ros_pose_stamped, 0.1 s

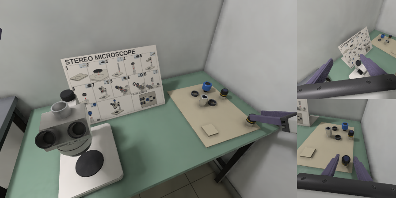R 466 -543 798, 76 13 -64, 17 -99 0, 54. L 504 272 1164, 69 -33 -65, -43 -90 0, 103. Base. Camera 153 -15 1246, 74 -13 -66, -18 -98 0
right_pose: {position: {x: 0.4660, y: -0.5427, z: 0.7981}, orientation: {x: -0.902, y: -0.077, z: -0.422, w: 0.036}}
right_gripper: {position: 0.0538}
left_pose: {position: {x: 0.5045, y: 0.2718, z: 1.1641}, orientation: {x: 0.885, y: -0.198, z: 0.410, w: 0.093}}
left_gripper: {position: 0.1027}
base: {forward: 0.0000, left: 0.0000, turn_left: 0.000}

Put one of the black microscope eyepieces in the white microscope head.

right_pose: {position: {x: 0.4740, y: -0.5410, z: 0.7808}, orientation: {x: -0.902, y: -0.076, z: -0.423, w: 0.036}}
